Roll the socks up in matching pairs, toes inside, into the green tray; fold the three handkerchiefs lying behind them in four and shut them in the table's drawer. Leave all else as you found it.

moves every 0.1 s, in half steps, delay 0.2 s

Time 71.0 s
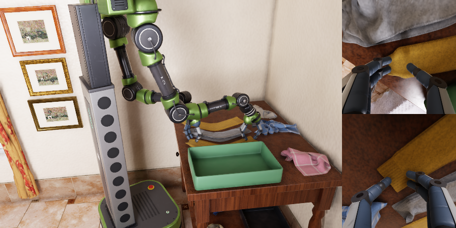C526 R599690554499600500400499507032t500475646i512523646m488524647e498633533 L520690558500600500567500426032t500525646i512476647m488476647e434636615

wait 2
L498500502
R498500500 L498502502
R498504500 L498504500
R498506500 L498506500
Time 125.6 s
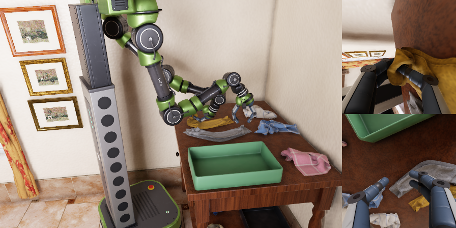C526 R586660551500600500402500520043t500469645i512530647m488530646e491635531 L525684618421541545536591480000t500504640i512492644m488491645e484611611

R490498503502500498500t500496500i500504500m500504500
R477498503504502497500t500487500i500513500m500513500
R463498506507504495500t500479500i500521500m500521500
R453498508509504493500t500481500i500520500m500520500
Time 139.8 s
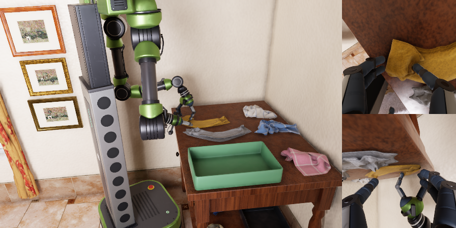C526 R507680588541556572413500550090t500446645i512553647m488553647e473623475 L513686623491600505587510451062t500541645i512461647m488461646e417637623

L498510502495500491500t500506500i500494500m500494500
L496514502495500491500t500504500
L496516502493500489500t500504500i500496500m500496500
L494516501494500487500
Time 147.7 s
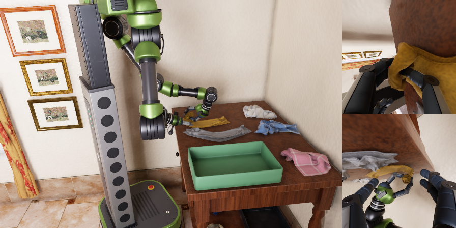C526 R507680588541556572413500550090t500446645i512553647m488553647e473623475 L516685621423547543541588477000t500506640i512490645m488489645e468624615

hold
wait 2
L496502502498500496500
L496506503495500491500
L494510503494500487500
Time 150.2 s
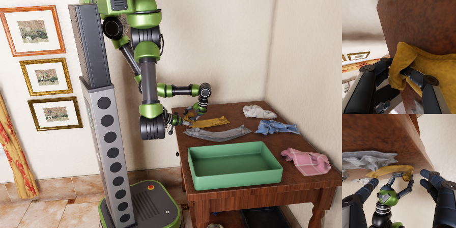C526 R507680588541556572413500550090t500446645i512553647m488553647e473623475 L516687621435566537557575467004t500510643i512488646m488488646e458629618

L507498495485500474500t500503500i500496500m500496500
L506498497485500474500t500499498
L506498497485500472500t500500498i500498499m500498499
L509498495485500474500i500497500m500497500
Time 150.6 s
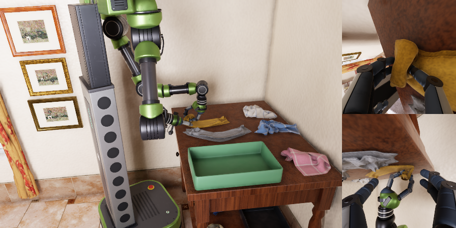C526 R507680588541556572413500550090t500446645i512553647m488553647e473623475 L518687620443576532566565462021t500521647i512482647m488483647e453631619

L507496495487500476500t500503500i500496500m500496500
L509496495489500478500t500503500m500496500
L509494495490500481500t500504500i500496500m500496500
L509494495488500480500i500497500m500497500
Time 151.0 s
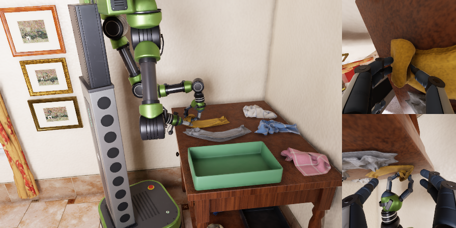C526 R507680588541556572413500550090t500446645i512553647m488553647e473623475 L520687619454585526574553458025t500522645i512479647m488479647e447633621

L507494495488500480500
Lt500501500
hold
L500498500
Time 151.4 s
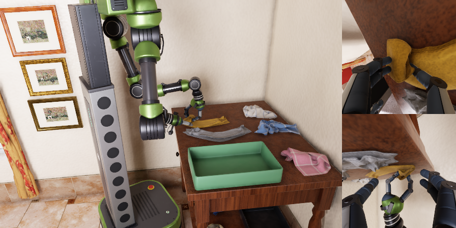C526 R507680588541556572413500550090t500446645i512553647m488553647e473623475 L521687618463591521579542455032t500525645i512476647m488476647e443634622

hold
hold
L498496500500498498500t500505500i500495500m500495500
L498494500498498498500t500504500i500496500m500496500
L498494500498498496500t500507500i500492500m500492500
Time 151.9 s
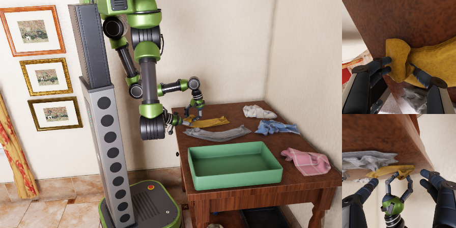C526 R507680588541556572413500550090t500446645i512553647m488553647e473623475 L522686618465592520579540454032t500525645i512476647m488476647e441635622

L498494500497500496500t500503500i500497500m500496500
L498496500497500494500t500507500i500493500m500493500
L498496500497500494500t500504500i500497500m500497500
L498498500495500491500t500508500i500492500m500493500
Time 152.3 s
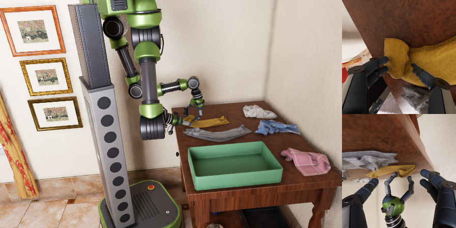C526 R507680588541556572413500550090t500446645i512553647m488553647e473623475 L522686618467592519581538455045t500532645i512469647m488469647e441635622

L498498500493500489500t500503500i500496500m500497500
L498500502492500485500t500507500i500492500m500492500
L496500502492500485500t500503500i500496500m500496500
L496502502492500485500t500507500i500493500m500493500
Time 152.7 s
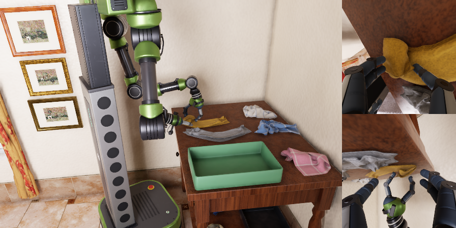C526 R507680588541556572413500550090t500446645i512553647m488553647e473623475 L522685618471594516582533454058t500538645i512463647m488464647e438635622

L494502501492500485500t500504500i500497500m500496500
L494504503490500483500t500507500i500494500m500493500
L492504503490500483500t500504500m500496500
L489506505490500483500t500505500i500494500m500494500
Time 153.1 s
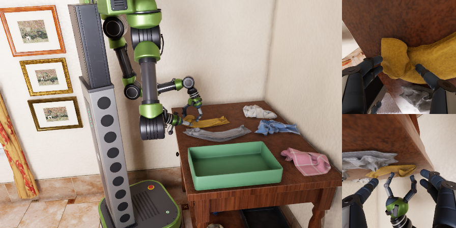C526 R507680588541556572413500550090t500446645i512553647m488553647e473623475 L522686618479597512584524452070t500544645i512457647m488457647e434636623

L489508505490500483500t500504500
L487510506490500483500t500504500i500495500m500495500
L487512506490500481500t500503500
L487514506490500481500
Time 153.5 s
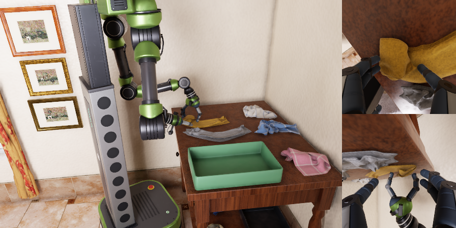C526 R507680588541556572413500550090t500446645i512553647m488553647e473623475 L521687618488599506586514451081t500550646i512451647m488451647e427637623

L487516506490500481500
L491514505488500480500
L492514503490500483500
L494510501492500487500
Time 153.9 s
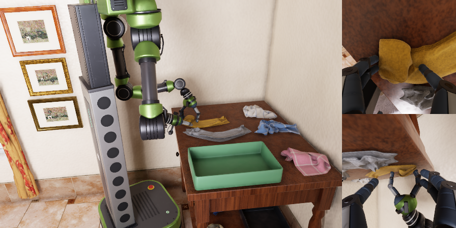C526 R507680588541556572413500550090t500446645i512553647m488553647e473623475 L519689619498600501587502451086t500552646i512449647m488449647e420637623

L496506502
L498502502498500496500
hold
hold
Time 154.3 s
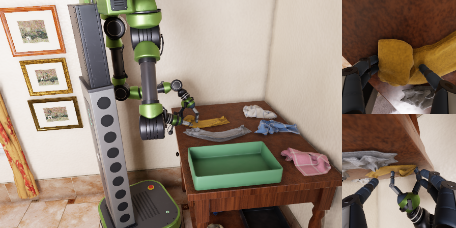C526 R507680588541556572413500550090t500446645i512553647m488553647e473623475 L519691619505600497587494451086t500552646i512449647m488449647e415637623

L498498500i500500499
hold
Lt500498500i500503500m500503500
L498500502t500492500i500505500m500506500
L496500503t500480499i500514500m500515500
L494500503t500468495i500524498m500525498
L492498503t500465490i500529495m500529495
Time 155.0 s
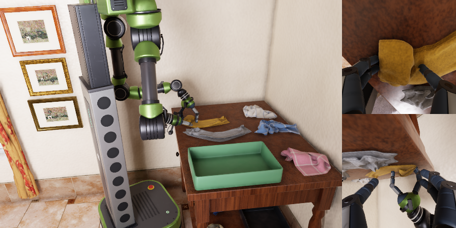C526 R507680588541556572413500550090t500446645i512553647m488553647e473623475 L519691619505600497587494451082t500550646i512451647m488451647e415637623

L491498505500500498500t500475492i500523495m500523495
L491498505t500488496i500514497m500514497
L491498505498500498500t500504503i500500501m500500501
L491498505498500498500t500514506i500492503m500492503
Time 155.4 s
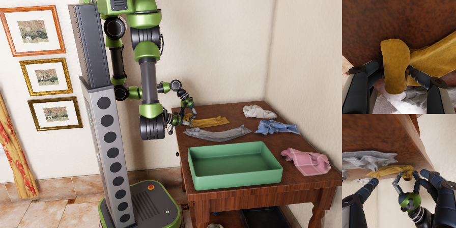C526 R507680588541556572413500550090t500446645i512553647m488553647e473623475 L518691620505600497587494451017t500513638i512479643m488480643e414637623

L491500505t500526507i500480504m500480504
L492500503t500514505i500491503m500490503
L492500503498500498500t500512502i500491501m500490501
L492500503t500502500i500499500m500499500
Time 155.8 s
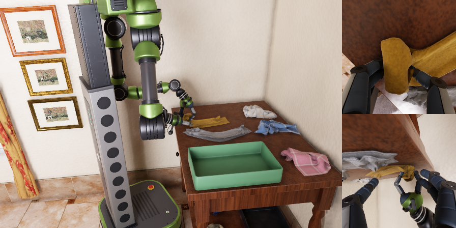C526 R507680588541556572413500550090t500446645i512553647m488553647e473623475 L517691621506600496587493451032t500524643i512475645m488475645e412637623

L491500505t500501500m500499500
L491500505498500498500
L491498505t500488498i500509499m500509499
L491498505498500496500t500476493i500519496m500519496
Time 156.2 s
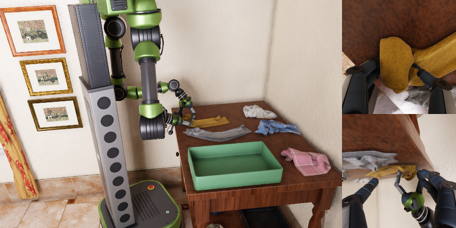C526 R507680588541556572413500550090t500446645i512553647m488553647e473623475 L516691621507600496587492451049t500533645i512468646m488468647e411637622

L491498505t500467487i500526492m500526492
L489500505498500496500t500473488i500524492m500524492
L489500505t500486495i500515496m500515496
L490500503498500496500t500496501i500507500m500507500
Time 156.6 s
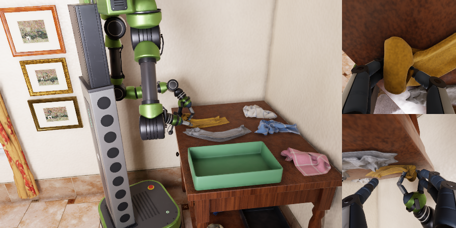C526 R507680588541556572413500550090t500446645i512553647m488553647e473623475 L515691622509599495587490451011t500512639i512484643m488484643e409637622

Lt500500503i500503501m500502501
L496500502t500502503i500501501m500500501
Lt500503503i500500501m500499501
Lt500504502i500499501m500499501
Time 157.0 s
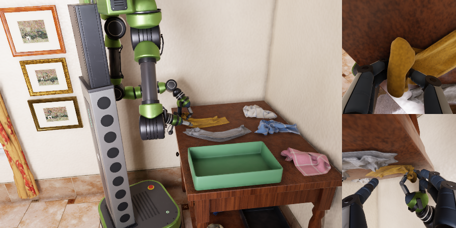C526 R507680588541556572413500550090t500446645i512553647m488553647e473623475 L514691622511599494586488451002t500508640i512489644m488489644e407636621

Lt500503502m500498501
Lt500503502i500498501m500498501
Lt500503502m500498501
Li500498501
